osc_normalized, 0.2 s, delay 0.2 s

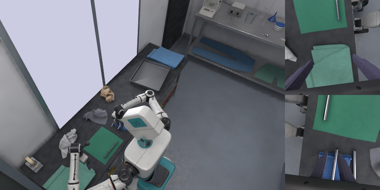R 408 -132 65, 0 1 -100, 100 10 0, 31. L 393 310 168, 0 0 -100, -100 -5 0, 128. Base. Camera -202 532 1639, 33 -53 -78, -81 -58 6

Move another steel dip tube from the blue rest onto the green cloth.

[0.043, -0.133, 0.006, -0.001, -0.008, 0.014, 0.47, 0.000, 0.000, 0.000, 0.000, 0.000, 0.000, -1.00, 0.000, 0.000, 0.000]
